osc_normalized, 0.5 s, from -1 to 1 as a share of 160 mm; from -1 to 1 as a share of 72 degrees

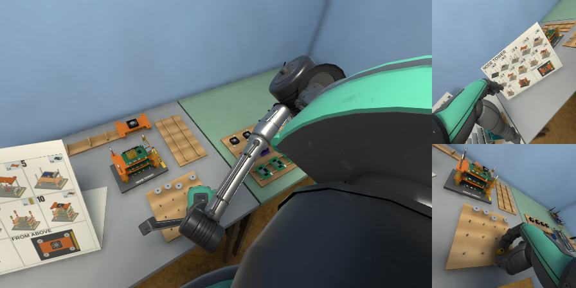R 273 -209 38, 5 -4 -100, 74 -67 7, 23, tips 15 28 124, 23 66 126, 7 66 125, -10 40 66, -21 39 60. L 383 372 313, 0 0 -100, -88 48 0, 96, tips 15 12 123, 21 -106 124, 4 -106 125, -13 -107 122, -28 -104 102. Base. Head -46 46. Camera 74 -58 593, 45 -50 -74, -72 -70 3

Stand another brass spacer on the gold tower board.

[0.000, -0.001, -0.035, 0.000, 0.000, 0.000, 0.56, 0.000, 0.013, 0.000, 0.000, -0.019, -0.003, 0.000, -0.014, 0.000, 0.000, 0.000, 0.000, 0.000, 0.000, 0.000, 0.000, 0.000, 0.000, 0.000, 0.000, 0.000, -1.00, 0.000, 0.000, 0.000, 0.000, 0.000, 0.000, 0.000, 0.000, 0.000, 0.000, 0.000, 0.000, 0.000, 0.000, 0.000, 0.000, 0.000, 0.000, 0.000, 0.000]
